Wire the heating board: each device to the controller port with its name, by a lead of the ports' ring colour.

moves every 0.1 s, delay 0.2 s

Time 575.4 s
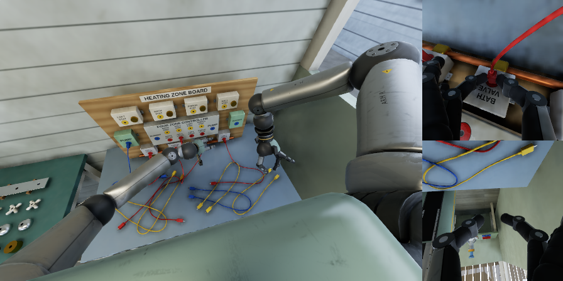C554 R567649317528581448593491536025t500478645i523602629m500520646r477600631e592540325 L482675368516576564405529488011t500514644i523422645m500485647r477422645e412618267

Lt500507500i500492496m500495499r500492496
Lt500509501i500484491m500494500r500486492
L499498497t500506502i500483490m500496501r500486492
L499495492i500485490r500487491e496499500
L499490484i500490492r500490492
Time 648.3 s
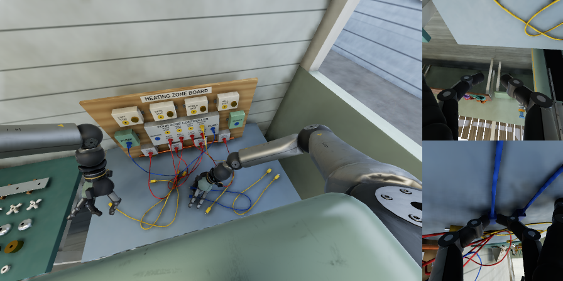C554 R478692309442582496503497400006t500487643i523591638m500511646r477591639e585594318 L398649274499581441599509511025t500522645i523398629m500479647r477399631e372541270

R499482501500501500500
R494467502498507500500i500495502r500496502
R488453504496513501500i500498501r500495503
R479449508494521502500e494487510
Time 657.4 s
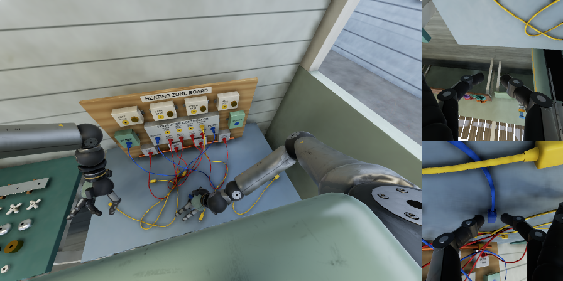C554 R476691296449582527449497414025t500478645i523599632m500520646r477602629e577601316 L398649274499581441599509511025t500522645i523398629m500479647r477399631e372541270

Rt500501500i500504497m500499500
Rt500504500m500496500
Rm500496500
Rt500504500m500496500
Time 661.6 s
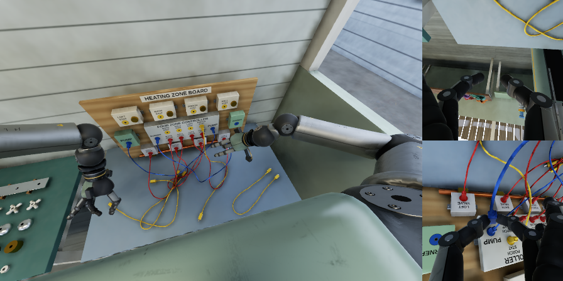C554 R523646351457580542419486443006t500488643i523581644m500512645r477578645e624578294 L398649274499581441599509512025t500522645i523398629m500479647r477399631e371541270

R523504532500510503500
R510504521500504501500
R502502509
R500500502
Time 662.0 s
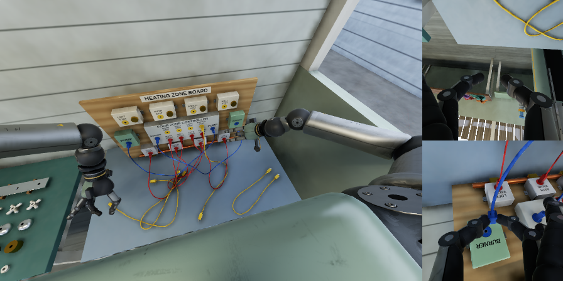C554 R540648369463578550409480463006t500488643i523581644m500512645r477578645e627575291 L398649274499581441599509512025t500522645i523398629m500479647r477399631e371541270

hold
hold
hold
R499499499
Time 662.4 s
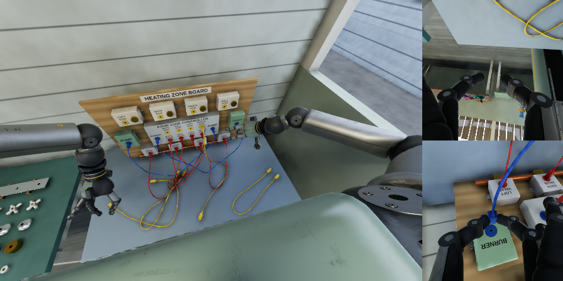C554 R540649371463578550409481463006t500488643i523581644m500512645r477578645e627575291 L398649274499581441599509511025t500522645i523398629m500479647r477399631e371541270

R498499499
hold
hold
hold
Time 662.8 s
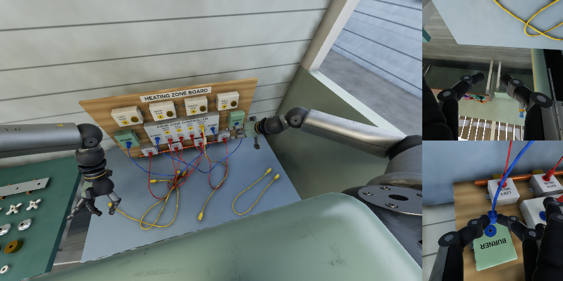C554 R539649371463578550409481463006t500488643i523581644m500512645r477578645e627575291 L398649274499581441599509511025t500522645i523398629m500479647r477399631e371541270

R500497502
R500495506499501500500
R499494509
R499494510499501499500
R499495509
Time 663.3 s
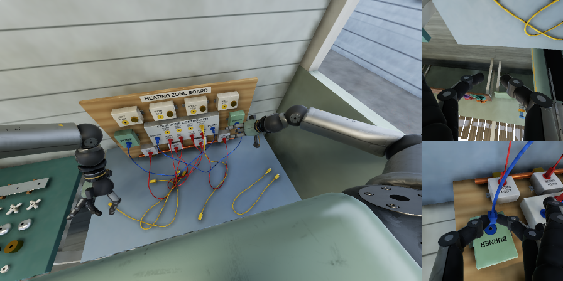C554 R539647373464579550409481464006t500488643i523581644m500512645r477578645e625576293 L398649274499581441599509511025t500522645i523398629m500479647r477399631e371541270

R499497506
R499499504
R499499503i500499500m500450456
R499499504
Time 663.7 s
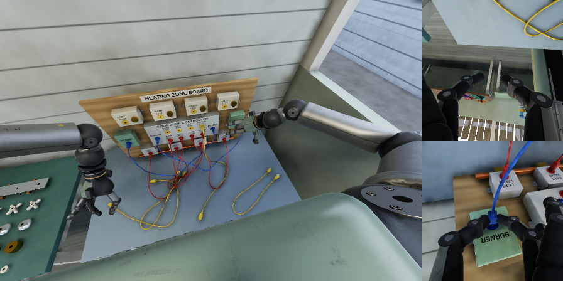C554 R539646376465579550408481465006t500488643i523581644m500512645r477578645e624577295 L398649274499581441599509511025t500522645i523398629m500479647r477399631e371541270

R499499505
R498499505i500497501e495501506
R498499505e495500506
R498500507
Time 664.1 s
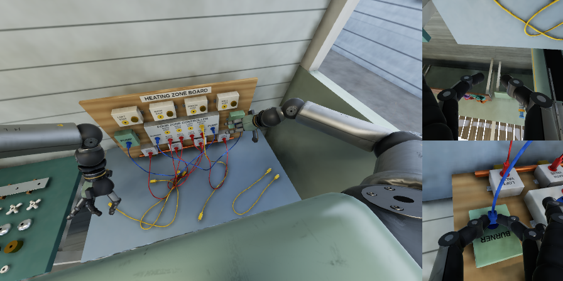C554 R538647379465580549408481465006t500488643i523579644m500512645r477578645e622577297 L398649274499581441599509512025t500522645i523398629m500479647r477399631e371541270

R498500508
R497500509
R497500511
hold
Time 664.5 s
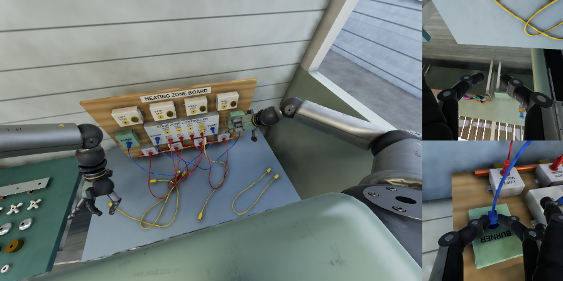C554 R538647380465580549408481464006t500488643i523578645m500512645r477578645e621578299 L398649275499581441599509512025t500522645i523398629m500479647r477399631e371541271

R498501508
hold
hold
hold
R499500503
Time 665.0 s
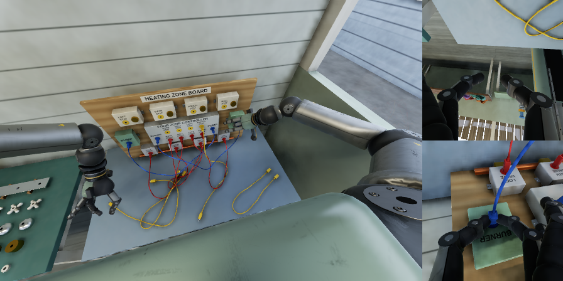C554 R538647382465580549408481465006t500488642i523578645m500512645r477578645e620578300 L398649275499581441599509511025t500522645i523398629m500479647r477399631e371541272

R500499499
R501499497
R501499495
hold
hold
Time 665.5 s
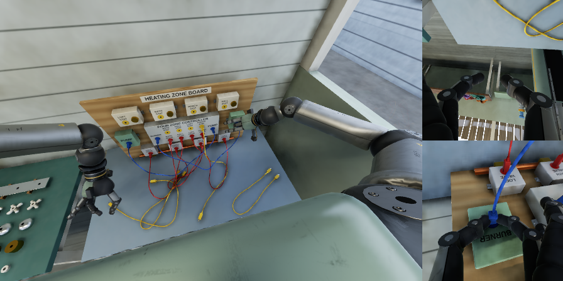C554 R538647380465579549408481465006t500488643i523578645m500512646r477578645e622578298 L398649275499581441599509511025t500522645i523398629m500479647r477399631e371541271

R501499497t500527484m500458470
Rt500510496m500483493
R500499498t500499500m500499500
Rm500500499
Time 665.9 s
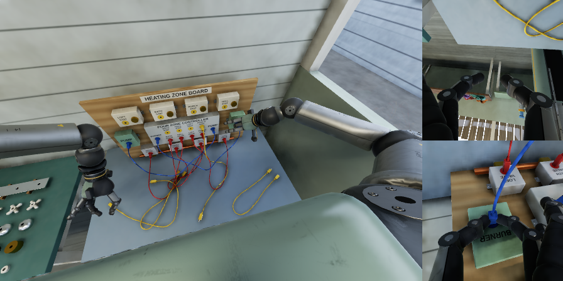C554 R538647380465579550408481465006t500488643i523578645m500512646r477578645e622577297 L398649274499581441599509511025t500522645i523398629m500479647r477399631e371541270

R501499498t500500499m500500499
Rt500500499
Rt500498500m500501500
Rt500493501i500508496m500504500r500508496
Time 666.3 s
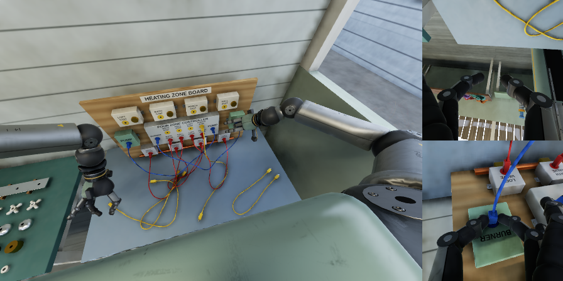C554 R538647380465579550408481465012t500486643i523578645m500515646r477578645e622577297 L398649274499581441599509511025t500522645i523398629m500479647r477399631e371541270

Rt500492502i500516491m500505500r500516491
Rt500494502i500517490r500517490
R500497495t500497501i500516489r500515490 L503500497500499500500t500497500m500504500r500498498
R502492488r500510492 L509500493500498500500t500495500m500505500
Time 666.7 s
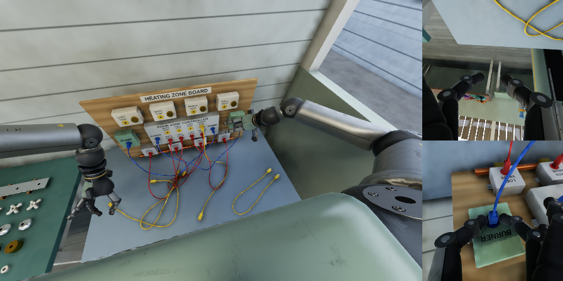C554 R538647380465579550408481465019t500481644i523584642m500518647r477585642e622577297 L398649274499581441599509511025t500522645i523398629m500479647r477399631e371541270

R507487478500496500500t500499500i500507495r500507494 L517501496501490500500m500505500
R513483465500488499500i500504497 L525502504501477499500t500495500m500506500
R517484457501477499500i500502498r500503498 L530504514501466499500t500495500m500505500
R518489457501467499500 L532505522500461499500m500506500
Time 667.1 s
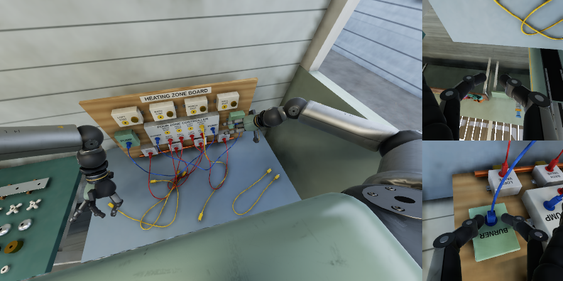C554 R540644375464579549409481463024t500479645i523600631m500521647r477600631e625574294 L402649273503581441598509518017t500518645i523398629m500483647r477400631e370542269

R517494461501460499500 L533505527501460499500t500496500m500506500
R517498465501457499500 L534505531501458499500t500496500m500506500
R516501468501456499500 L534506532501458499500t500496500m500506499
R515503470501456499500 L533507532502460500500t500496500
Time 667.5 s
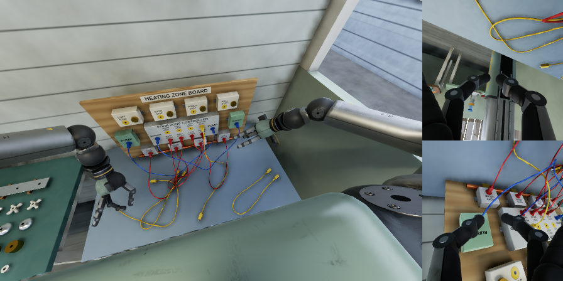C554 R546639358447580530434483427025t500478645i523602629m500521647r477603629e634562283 L416652283534581452575508566006t500514645i523398629m500490647r477400631e365549263

R514504471501456499500 L534507533502459500500t500495500m500503500e491518480
R513505473501456500500 L534507534502459500500e494517483
R511505476501459500500e481513531 L531506531502463500500t500495498m500508497r500498498e497515489
R508504481501466500500e481505530 L525506525502470500500t500491495i500506505m500516492r500503502e499513495
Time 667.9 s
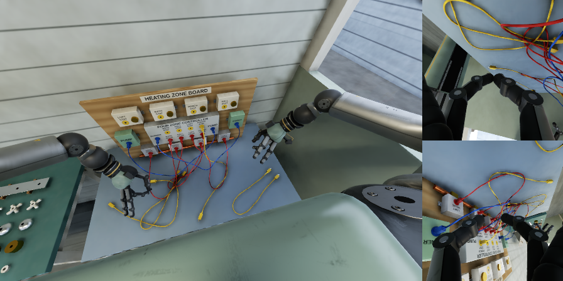C554 R554640342441580489499485401025t500478645i523602629m500521647r477603629e631565288 L433655300556582486516506599000t500509645i523398629m500494647r477400631e360558252

R507503485501472500500e483499527 L520505521502475500500t500496498m500507497r500507505e501512500
R505504485501473500500e483492527 L520505521502476500500t500497499i500506505r500504503e503512504
R505504485501473499500e482485528 L520506520501476500500i500506504
R505504486501474499500e482479526 L519507521501477500500t500497499m500505498r500496497
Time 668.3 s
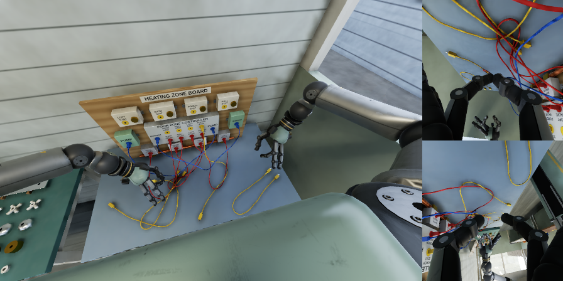C554 R558642334452580463546487412025t500478645i523602629m500521647r477603629e625564298 L443657312556582512472505596000t500508645i523402633m500495647r477408638e361564251

R506504487501474500500e481479526 L519508521501477501500i500503502
R507505484501469500500e476477528 L520511525501475501500i500503502
R508507480501461500500e469475532 L523514531501473501500t500497498r500496497
R508509479501457500500e464477531 L518517527501480501500
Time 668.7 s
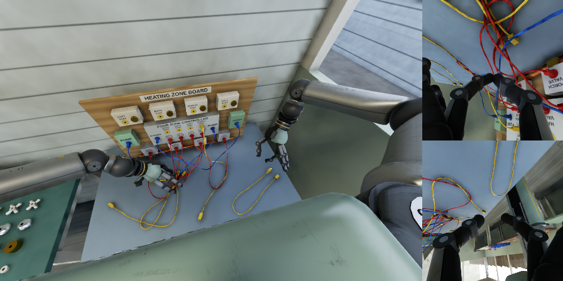C554 R560644329467580450573488433025t500478645i523602629m500521647r477603629e620557306 L451660320549582529445504583000t500509645i523407637m500495647r477408638e363568255

R507508480501456500500e461475529 L510515519
R505506482500457501500e456472528 L503508510501498500500t500498499
R505504485500461500500e459478523 L499502502
R503503489500470500500e472489515 Lt500496498i500499500m500508496
